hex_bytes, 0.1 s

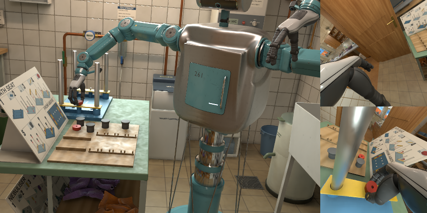R -371 528 1513, 13 99 -6, -43 0 -90, 30, tips 14 24 124, 22 69 126, 4 69 124. L 359 136 884, 0 100 0, 81 1 58, 96, tips 15 12 123, 21 -106 124, 4 -106 125. Base. Camera 610, 2 33 94, 100 -8 0

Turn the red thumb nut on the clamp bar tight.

8008008007FD7ED7D8D777ED7B980D80783C80D7FF813806800800800800800800000800800800800800800800800800800800800
